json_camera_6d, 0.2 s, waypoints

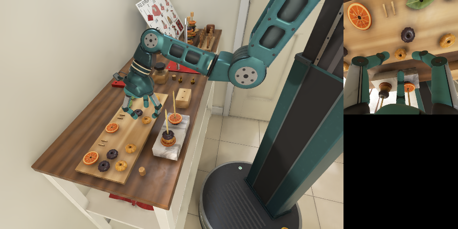R -95 -11 679, 7 73 69, 86 -39 33, 59, tips 0 -38 152, 33 19 153, -33 19 152. Base. Camera 1356, -7 -73 -69
{"arm": {"position": [-0.095, -0.011, 0.679], "rotation": [-0.505, -0.568, 0.650, 0.860, -0.390, 0.328], "gripper": 0.059, "thumb": [0.000, -0.038, 0.152], "index": [0.033, 0.019, 0.153], "middle": [-0.033, 0.019, 0.152]}, "base": [0.000, 0.000, 0.000]}

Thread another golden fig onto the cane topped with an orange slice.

{"arm": {"position": [-0.096, 0.001, 0.691], "rotation": [-0.506, -0.568, 0.649, 0.860, -0.389, 0.329], "gripper": 0.052, "thumb": [0.000, -0.034, 0.152], "index": [0.029, 0.016, 0.153], "middle": [-0.029, 0.017, 0.152]}, "base": [0.000, 0.000, 0.000]}
